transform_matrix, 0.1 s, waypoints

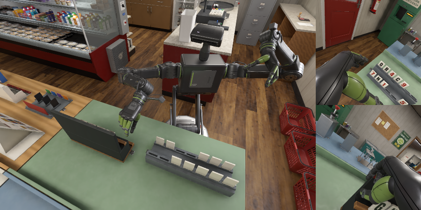R 569 -432 216, 45 -21 -87, 79 -37 49, 12, tips 15 28 125, 15 66 125, 6 43 74, -10 41 66, -21 40 59. L 376 144 399, 41 -73 -55, -83 -55 10, 96, tips 15 12 123, 21 -106 124, 4 -106 125, -13 -107 122, -28 -104 102. Base. Camera 959 -305 787, -70 0 -71, -1 100 0
right matrix: 0.426 0.787 0.446 0.569 0.905 -0.373 -0.206 -0.432 0.004 0.491 -0.871 0.216; gripper: 0.012; thumb: 0.015 0.028 0.125; index: 0.015 0.066 0.125; middle: 0.006 0.043 0.074; ring: -0.010 0.041 0.066; little: -0.021 0.040 0.059
left matrix: 0.373 -0.831 0.413 0.376 -0.413 -0.548 -0.728 0.144 0.831 0.100 -0.547 0.399; gripper: 0.096; thumb: 0.015 0.012 0.123; index: 0.021 -0.106 0.124; middle: 0.004 -0.106 0.125; ring: -0.013 -0.107 0.122; little: -0.028 -0.104 0.102
base: 0.000 0.000 0.000

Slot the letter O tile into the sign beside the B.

right matrix: 0.424 0.787 0.448 0.580 0.906 -0.371 -0.205 -0.404 0.005 0.493 -0.870 0.214; middle: 0.006 0.044 0.073
left matrix: 0.372 -0.831 0.413 0.376 -0.413 -0.547 -0.729 0.144 0.832 0.101 -0.546 0.399
base: 0.000 0.001 0.000
